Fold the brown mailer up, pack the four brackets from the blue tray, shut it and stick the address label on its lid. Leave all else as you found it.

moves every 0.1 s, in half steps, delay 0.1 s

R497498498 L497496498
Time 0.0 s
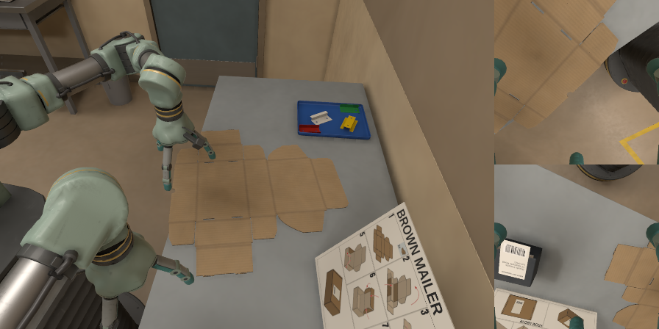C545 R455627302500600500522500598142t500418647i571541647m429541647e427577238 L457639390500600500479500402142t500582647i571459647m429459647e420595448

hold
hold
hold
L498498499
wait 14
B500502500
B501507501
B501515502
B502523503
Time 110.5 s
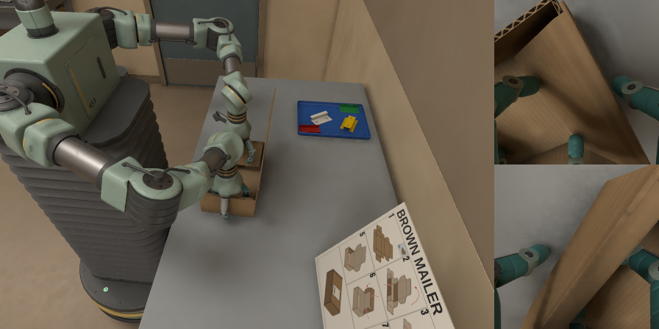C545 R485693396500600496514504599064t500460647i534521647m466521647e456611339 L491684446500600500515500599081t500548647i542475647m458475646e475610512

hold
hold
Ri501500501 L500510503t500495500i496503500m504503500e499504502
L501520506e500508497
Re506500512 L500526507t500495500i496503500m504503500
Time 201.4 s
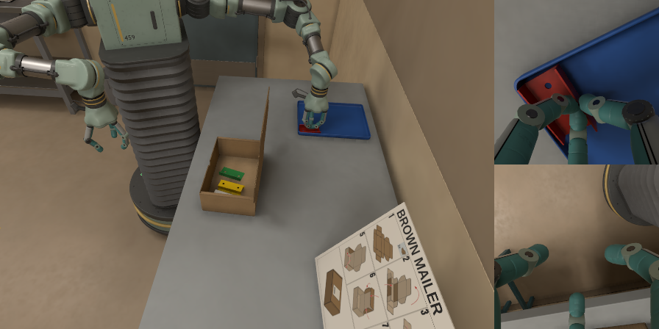C545 R392662435500600500576500565064t500460647i534520646m466520647e324588440 L563693495497600500503501600000t500511644i504499645m495499645e545607558

L499482504
L501464506
L498448509
L488442509
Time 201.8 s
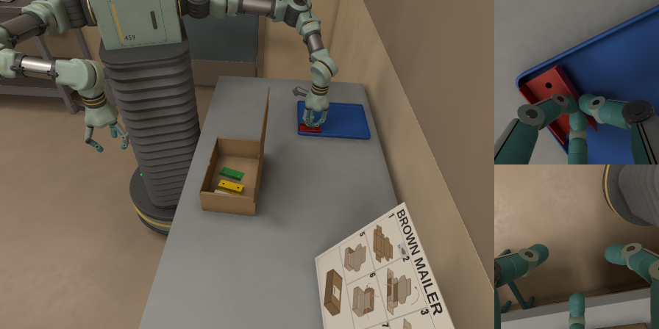C545 R393662435500600500576500565064t500460647i534520646m466520647e324588440 L563689495497600500503500600000t500511644i504499645m494499645e545605559

L472442511500502500500
L453436513500512500500
L438428514500526500500
L428420514502552501500
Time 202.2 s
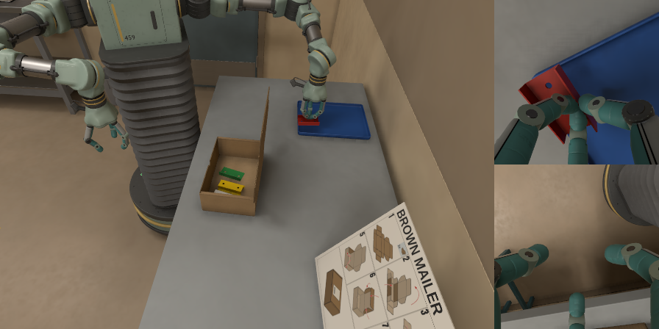C545 R392662435500600500576500565064t500460647i534520646m466520647e324588440 L558679497497600500508500600000t500511644i504499645m494499645e545601564

L422418515502574501500
L418422514500592503500
L413428513500598503500
L408434507500602503500
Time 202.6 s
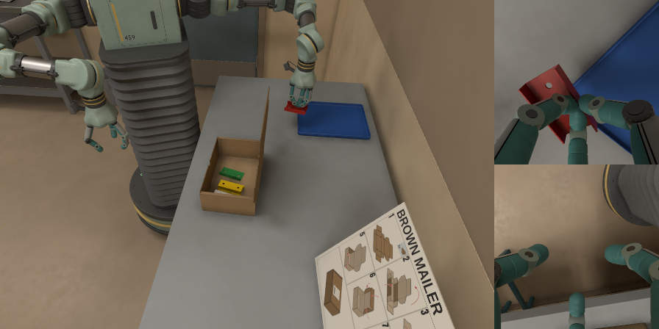C545 R392662435500600500576500565064t500460647i534520646m466520647e324588440 L545667499497600501551500586000t500511644i504499645m494499645e544597568

L402442505502602501500
L397452499502602501500
L394462496502602501500
L391470489502600501500
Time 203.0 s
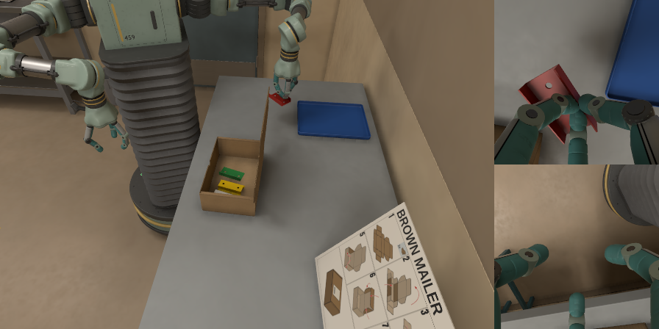C545 R392662435500600500576500565064t500460647i534520646m466520647e324588440 L529659499498600504590500545000t500511644i504499645m494499645e545597566

L390478484502600501500
L392482475502600501500e506516418
L392488468502602501500e502516402
L398490457502602501500e495516385
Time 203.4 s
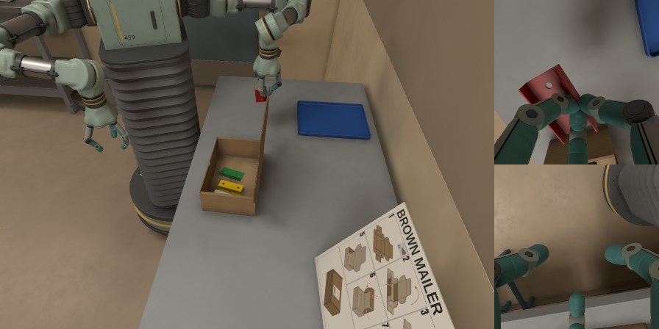C545 R392662435500600500576501565064t500460647i534520646m466520647e324588440 L512656496500600505599500489000t500510644i504499645m494499645e545600555

L401492449502602501500
L409492438500602500500
L416494428500600500500
L428494419500600500500
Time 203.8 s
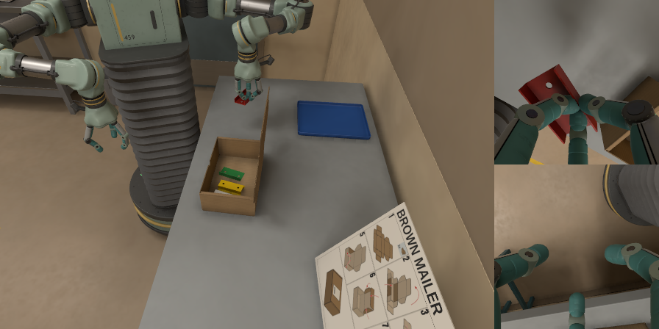C545 R392663435500600500576501565064t500460647i534520646m466520647e324588440 L497655486503600505578501437000t500510644i504499645m494499645e543602535

L436494411500600500500
L446496405500602500500
L454500401501602498500
L465504400501602498500
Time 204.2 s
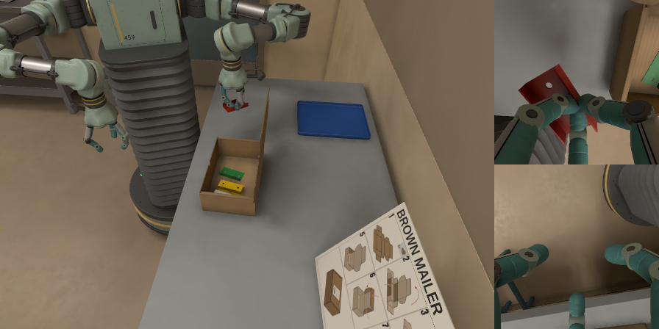C545 R392663435500600500576501565064t500460647i534520646m466520647e324588440 L488655471505600503532501405000t500510644i504499645m494499645e537600516

L474506397498598499500
L485512395498584499500
L494516396498564499500
L504520401498538499500
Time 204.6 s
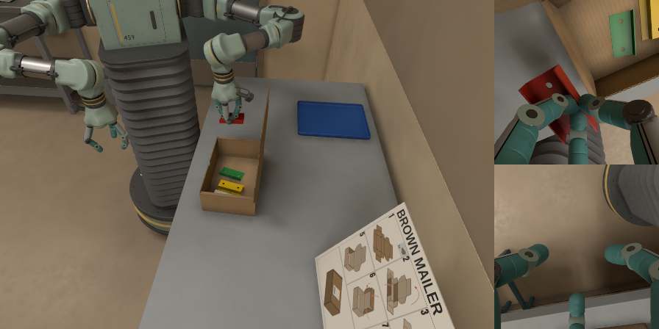C545 R392662435500600500576500565064t500460647i534520646m466520647e324588440 L485658454507600501483502401000t500510644i504499645m494499645e530598504

L509520410
L509518427
L508514449
L504506471
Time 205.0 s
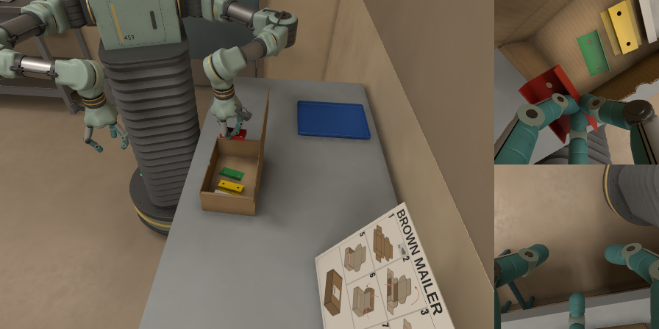C545 R392663435500600500576500565064t500460647i534520646m466520647e324588440 L486661441507600500475502403000t500510644i504499645m494499645e525599497

hold
hold
hold
hold
hold
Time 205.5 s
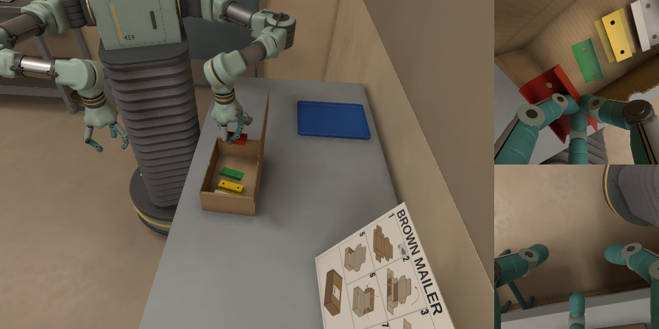C545 R392662435500600500576500565064t500460647i534520646m466520647e324588440 L486662439507600499475501403000t500510644i504499645m494499645e524599496

hold
L500498503
hold
L500496503
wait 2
L504536505
L507574508
L510602507
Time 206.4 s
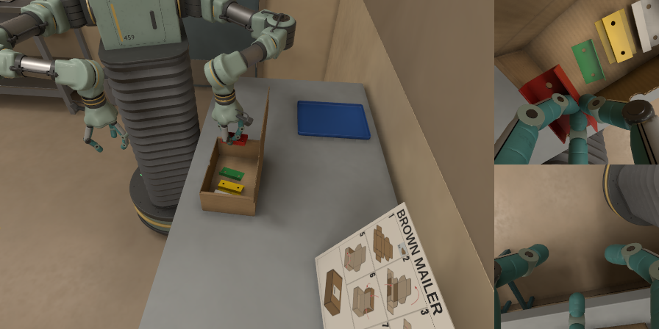C545 R392662435500600500576500565064t500460647i534520646m466520647e324588440 L487666439507600499475501403000t500510644i504499645m494499645e524602496

L510602507
L508592506500502500500
L506580505
L505568504
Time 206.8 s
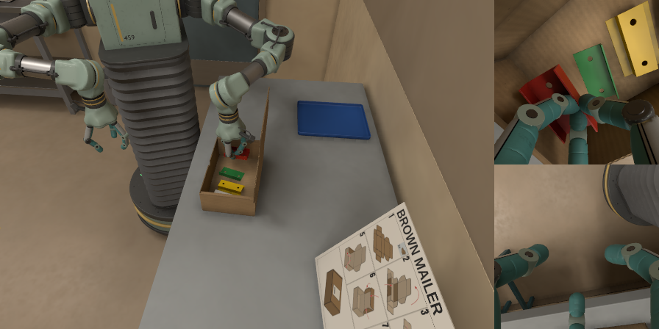C545 R392663435500600500576500565064t500460647i534520646m466520647e324588440 L489682440507600500475501403000t500510644i504499645m494499645e524611498

L503556502
L502546501
L500536503
L499522502
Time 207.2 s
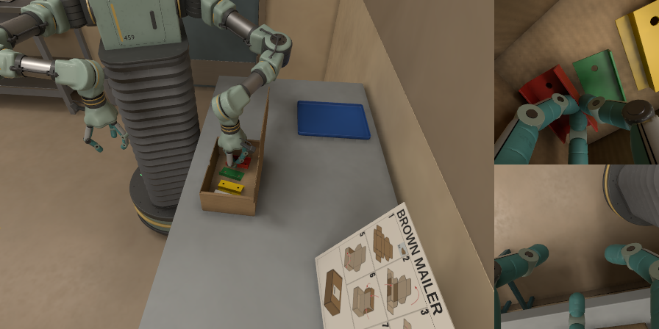C545 R392662435500600500576500565064t500460647i534520646m466520647e324588440 L489691440507600500475501403000t500510644i504499645m494499645e522616498

hold
L499500502
hold
hold
Lt500485492i479511484m520510485
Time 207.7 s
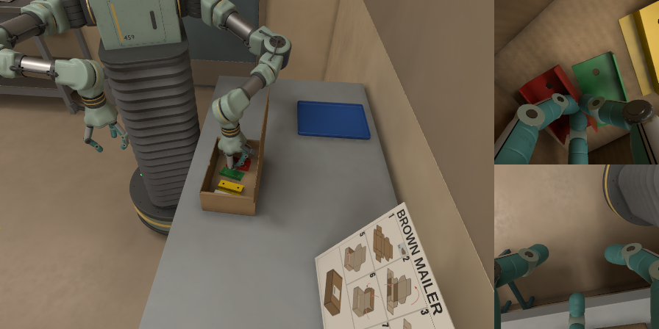C545 R392662435500600500576500565064t500460647i534520646m466520647e324588440 L489693440507600500475501403000t500510644i504499645m495499645e522617498

Lt500499500i499500500m501500500
Lt500501500i501499500m499499500
Lt500502499i502499499m498499499
Lt500503499i502499499m497499499
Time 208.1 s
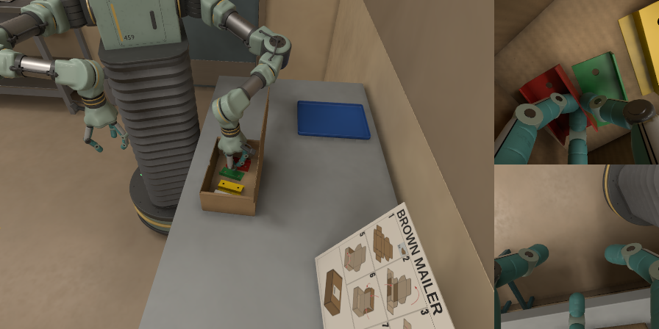C545 R392662435500600500576500565064t500460647i534520646m466520647e324588440 L489693440507600500475501403003t500513645i506497646m493497645e522617498

Lt500507500i509495500m492495500
L499498502t500509501i510494500m492494501
Lt500506502i508495501m491493502
Lt500500502i505497501m492494503
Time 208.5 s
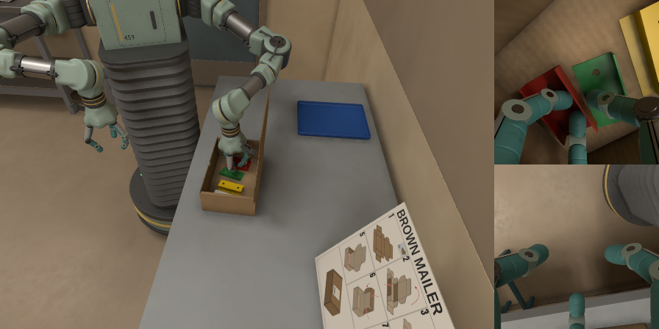C545 R392662435500600500576500565064t500460647i534520646m466520647e324588440 L489693440507600499475501403020t500522646i515492646m486493645e522617498

Lt500498501i502498501m493495503
Lm493495503
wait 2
L499500502m494496503
L497500500
hold
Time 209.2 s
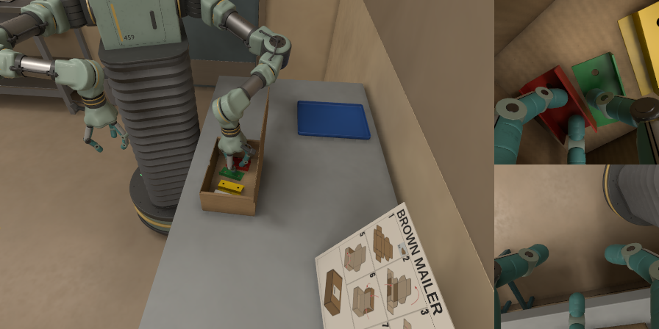C545 R392662435500600500576500565064t500460647i534520646m466520647e324588440 L489692439507600499475501403023t500520647i517490647m483490646e522617498

Lm494497503
L499502502
hold
Lm494498503
hold
Lm494499503
L500502503
R499488502e503486500 L500492503e497496498
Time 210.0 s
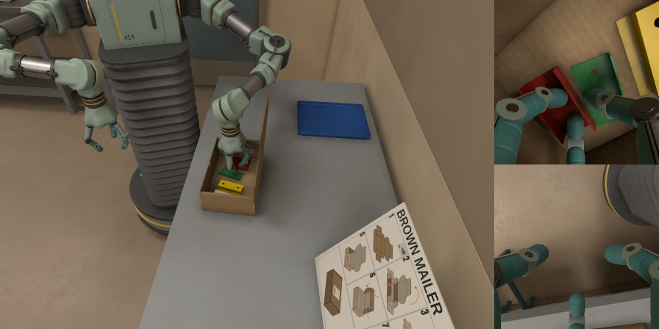C545 R392662435500600500576500565064t500460647i534520646m466520647e324588440 L489692439507600500475501403024t500520647i517490647m483489647e522617498

R499470502e503468500 L500476503m494499502e497480498
R499452502e503452500 L499456502m494499502e497462498
R500442503e503446500 L499442502m500501500e497450498
R499446504e504448498 L498444503m504502498e495448496
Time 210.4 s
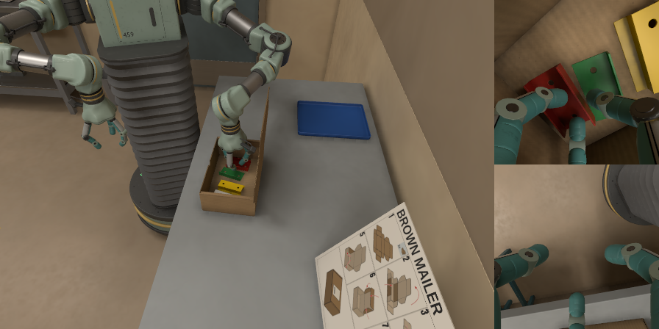C545 R392657435500600500576500565064t500460647i534520646m466520647e324582440 L489687439507600500475501403027t500520647i517490647m478488649e522612498

R498460503 L498460503m505502498e495462496
hold
hold
hold
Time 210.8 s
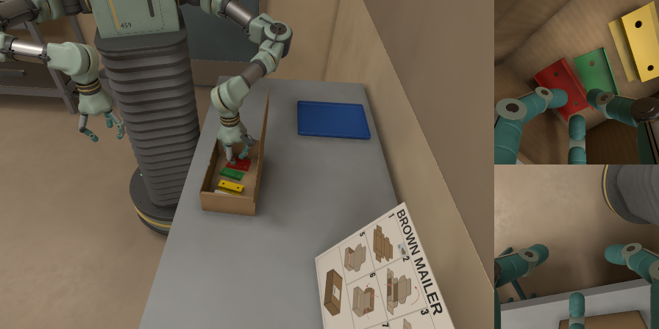C545 R392652435500600500576500565064t500460647i534520646m466520647e324577440 L489682439507600499475501403024t500520647i517490647m482490647e522607498

hold
hold
R500496503
R500494503498498499500t500504500i497498500m504497500 L499492502t500504500i504498500m497498500
R500480503495494496500t500512500i490494500m510494500 L498474503t500512500i511493500m490494500
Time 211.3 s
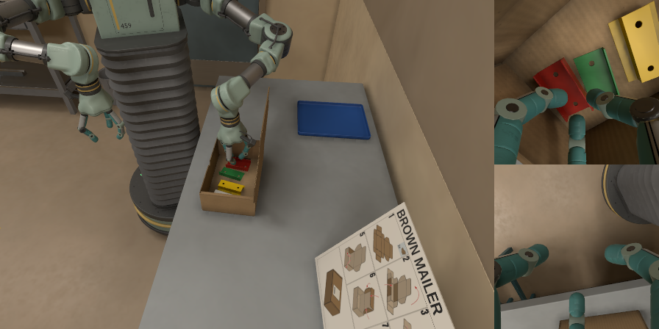C545 R392652435500600500576500565062t500461647i534520646m466520647e324577440 L489682439507600499475501403025t500521647i517490647m482490647e522607498

R499462502492486491500t500509498i489493497m511493497 L493452502t500519500i517490500m484490500
R499444502488480486500t500502500i499499500m502499500 L485424504
R499432502486474482500t500502500i498499500m502499500 L475408504500498500500
R503418500484468481500t500514496i484491494m516490494 L471420499503486500500
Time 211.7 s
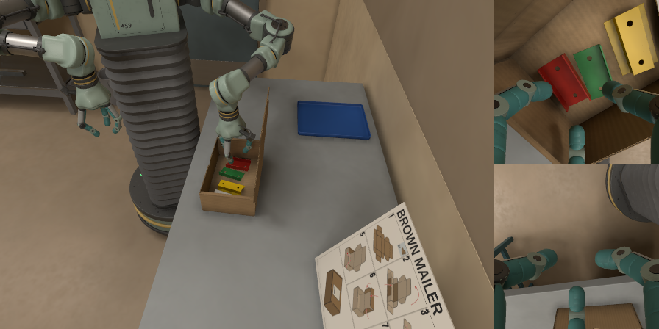C545 R393645435506600494569500572046t500469646i527516646m474515646e320573441 L488673439507600499475501403061t500539647i533481647m467481647e523601497

R505410496482466477500t500502501i499499501m502499501 L473444490506468499500
R512406494483462475500t500506499i492495498m508495498 L471468476509448502500
R517406490485462474500t500494502i506504503m493504503 L466480465510432503500
R525408483486462472500 L459486458512422504500
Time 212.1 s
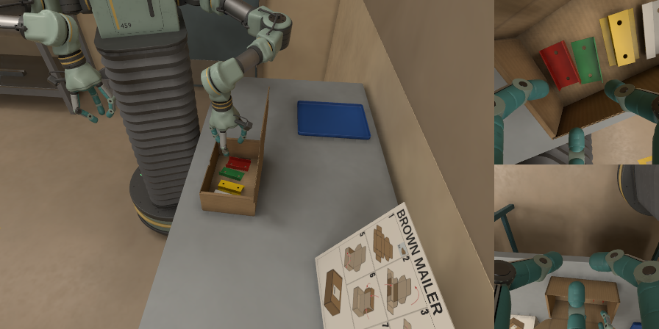C545 R395630433521597488553499585029t500476645i519511645m482510645e312568445 L483666436506600505498505400063t500540647i534480647m466480647e519598492

R530410480487462471500 L455488460512416504500
R537414477488462469500i503501501 L450488463514414505500
R541418475488462469500 L448490469512414507500
R550428470491462468500e501504498 L445490480511416508500
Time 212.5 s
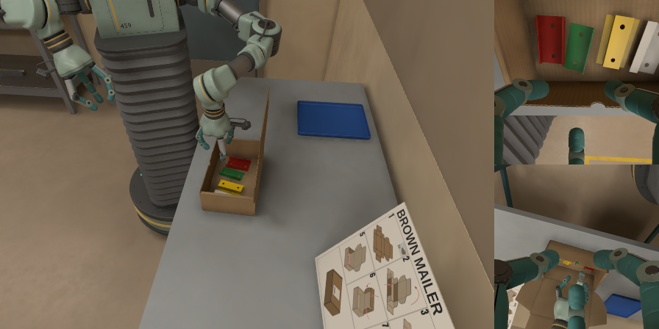C545 R401616429539591488533498594040t500471646i524514647m476514646e308567447 L475664430499599514544513411063t500540647i534480647m466480647e510600484

R559438464494462468500 L445492494507416510500
R565448459497462468500 L451492516506416512500
R572456456497462468500 L458496536506416512500
R573462455497462468500 L472496551505416514500e530564547
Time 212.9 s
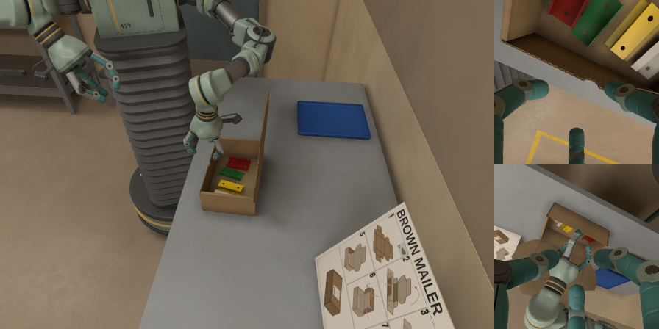C545 R411607423556582496512497599040t500471646i524514647m476514646e311569446 L466663431486598514579520441063t500540647i534480647m466480647e509606484

R576470454498462466500 L481496560505416514500
R574478453501464468500 L490496564502414514500
R570486455503468470500 L496496566501414513500
R564490460502472474500 L500498564499418514500
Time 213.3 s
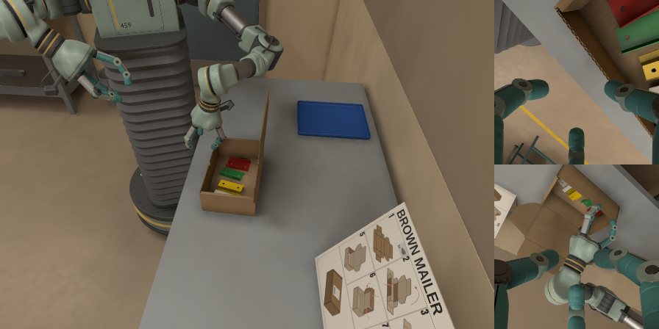C545 R423603415569571509491497600040t500471646i524514647m476514646e321575441 L463663440474596506595527484063t500540647i534480647m466480647e516617496

R555494466502474477500 L503498560498426513500
R545496473501478481500 L503498550497440510500
R534498480503484485500 L503496537498456509500
R521496488502490491500 L501496523499472504500
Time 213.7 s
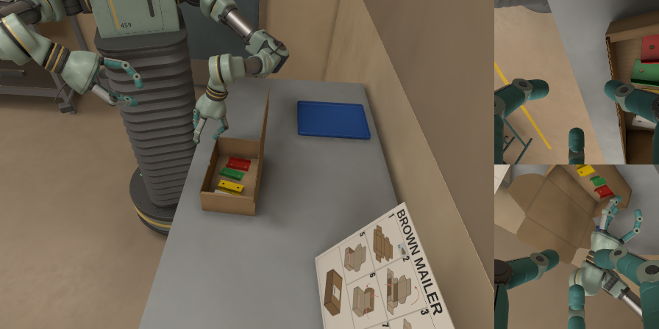C545 R432602410575563520477497597040t500471646i524514647m476514646e330580438 L464663448468594494593533518063t500540647i534480647m466480647e521625508

hold
hold
hold
hold
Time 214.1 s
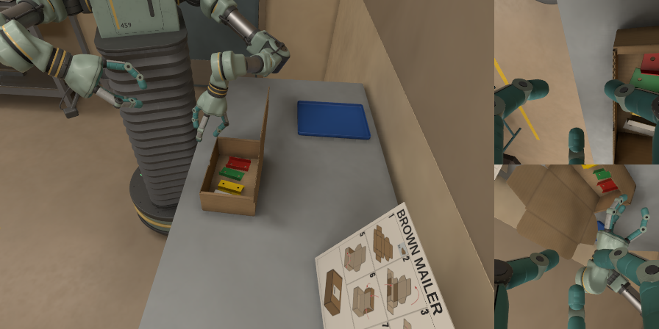C545 R433602409576561522475497597040t500471646i524514647m476514646e333580437 L464663449467594492591534524063t500540647i534480647m466480647e522626510

hold
L499498502 B501497504
B504492512
B507486522
R494500498501500498500 B510480530
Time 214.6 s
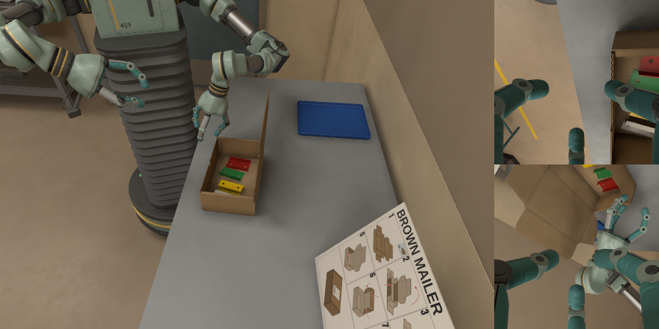C545 R436602409575562524472497596040t500471646i524514647m476514646e334580433 L465663450467594491590534527063t500540647i534480647m466480647e520626512

R494500498 B513475538
B516469546
B519465554
B521460561
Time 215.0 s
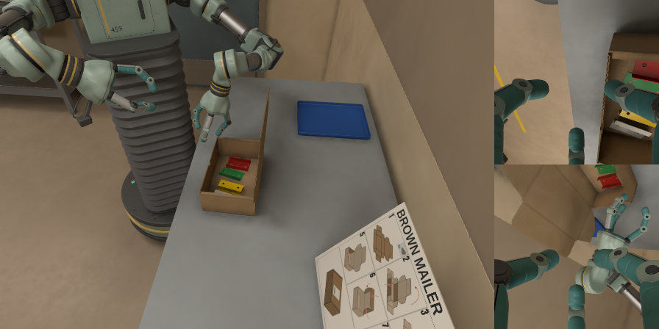C545 R443602405572561534460497592040t500471646i524514647m476514646e339581417 L467663449469594487586534538063t500540647i534480647m466480647e514626518

B524457567
B526453573
B528450578
B529448581
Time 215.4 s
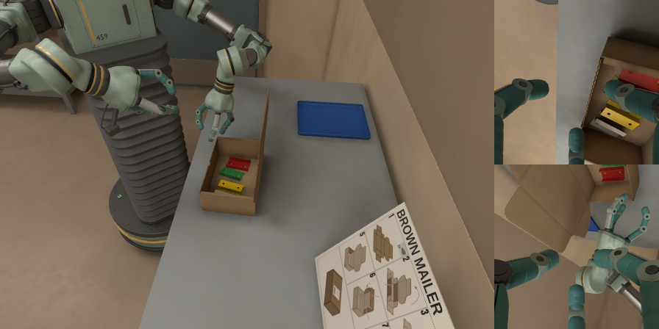C545 R457602402563561548442497581040t500471646i524514647m476514646e353581392 L471663450472594481576534555063t500540647i534480647m466480647e503626527

B531446584
B532445586
B532444587
B532445586
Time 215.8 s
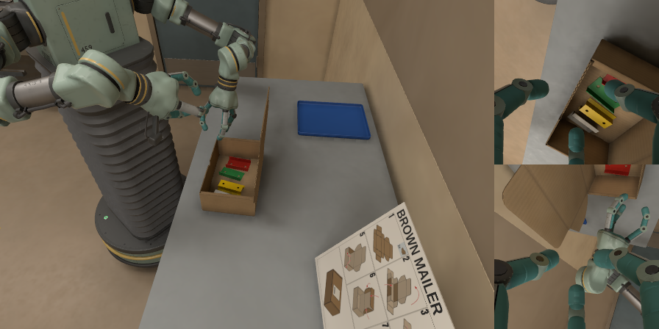C545 R474602401550561562424497565040t500471646i524514647m476514646e375581367 L476663451478594475561534572063t500540647i534480647m466480647e488626534

B531445585
B530446584
B529448581
B528451577
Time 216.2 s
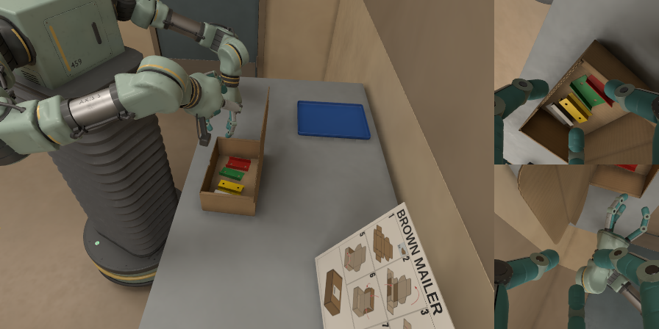C545 R490602405534561572411497545040t500471646i524514647m476514646e402581348 L480663454485594470542534584063t500540647i534480647m466480647e472626538

B526453572
B524457567
B522461561
B519465554
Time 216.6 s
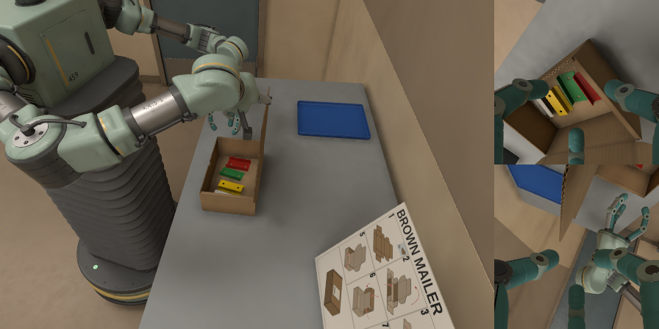C545 R502602410519561577404497526040t500471646i524514647m476514646e428581337 L483663457491594468524534591063t500540647i534480647m466480647e459626538

B516470546
B513475538
B510481529
B506486521
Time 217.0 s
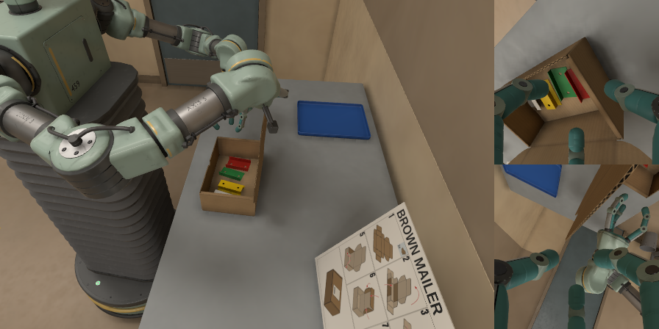C545 R509602415510561579401497515040t500471646i524514647m476514646e443581334 L484663459495594467514534593063t500540647i534480647m466480647e451626536

B503492512
hold
hold
hold
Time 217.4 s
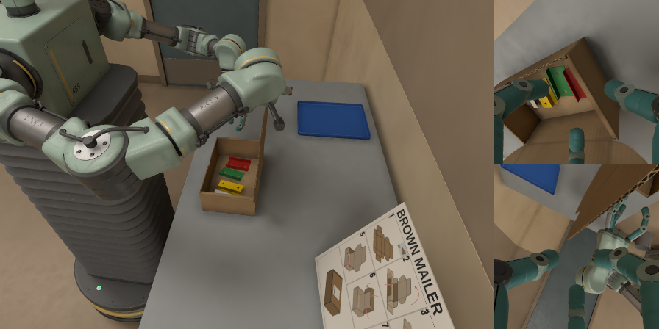C545 R510602416508561579401497513040t500471646i524514647m476514646e446581333 L484663459495594467512534593063t500540647i534480647m466480647e449626536

hold
hold
hold
hold
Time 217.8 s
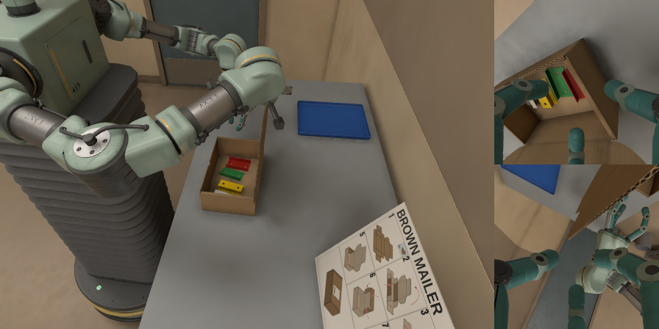C545 R510602416508561579401497513040t500471646i524514647m476514646e446581333 L484663460495594467512534593063t500540647i534480647m466480647e449626536

hold
hold
R500546510499498502500 L508538503
R504590518 L515572506498498499500
R503608520 L515582506
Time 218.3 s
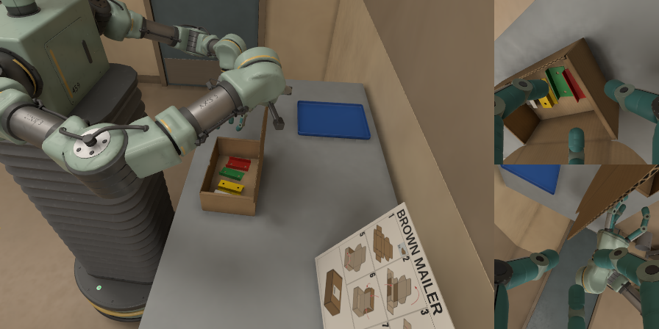C545 R510605417508561579401496513040t500471646i524514647m476514646e446584334 L485665460495594467512534593063t500540647i534480647m466480647e448628535

R502586511 L509560504
R498552503500500500500 L504532501
R493530500 L498516499
R494516498 Lm499501500
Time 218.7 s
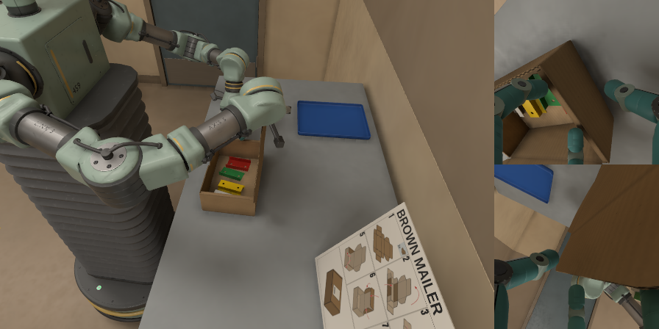C545 R511619419507561579401496512040t500471646i524514647m476514646e447590335 L487674460496594465511535593064t500540647i535479646m467479646e446632535

Lm498502500
R500502500 Li499502501
hold
hold
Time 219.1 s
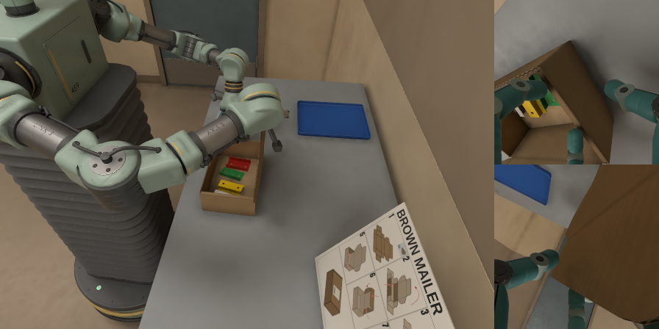C545 R510621419507561579401496512040t500471646i524514647m476514646e446591335 L487675460496593465511536593064t500540647i535479646m466479646e446632535

Li499503501m498503501
hold
Rt500504500i496498500m504498500
Li499503501m498503501
Rt500504500i495498500m504498500 Lm497503501
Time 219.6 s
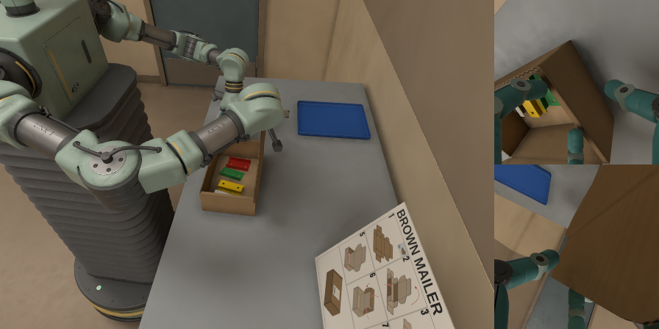C545 R510621419507561579401496512036t500473646i523513647m478513647e446591335 L487674460496593465511536593064t500540647i535479646m466479646e446632535

Rt500504500i495498500m504498500 Li499503501
Rt500504500i496497500m504498500 Lm497504502
Rt500504500i496497500m504497500 Li499504502
Rt500504500i496497500m504497500
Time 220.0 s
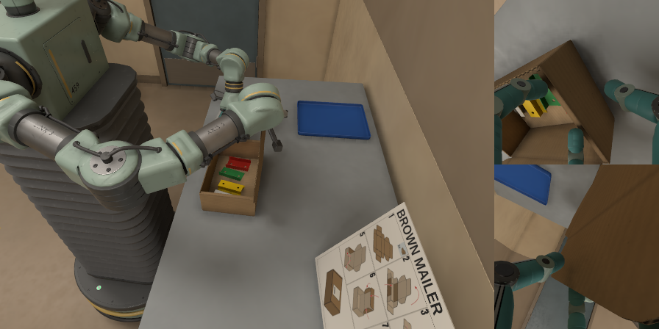C545 R510621419507561579401496512026t500479646i518510647m482510647e446591335 L487674460496593465512536593064t500540647i535480646m467480646e446632535

Rt500504500i495497500m504497500 Li498503501m496503501
Rt500504500i495497500m505498500
Rt500504500i495497500m505498500 L497514500
Rt500504500i495497500m505497500 Lm496503500
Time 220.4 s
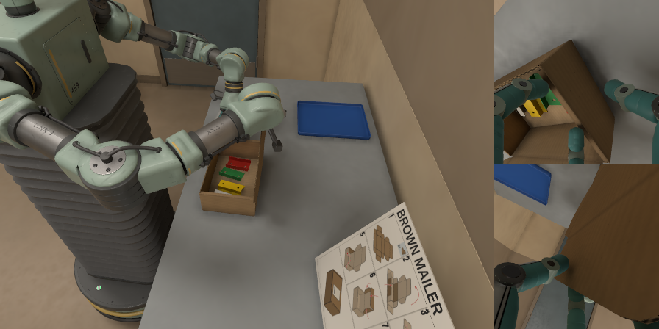C545 R510621419507561579401496512014t500484646i512507647m487507647e446591335 L487674460496593464512536593063t500540647i535480647m466480647e446632535

Rt500504501i495497500m505497500
Rt500504500i495497499m505497499 Lm495503500
Rt500505500i495497500m505497500
Rt500506497i492495495m507496496
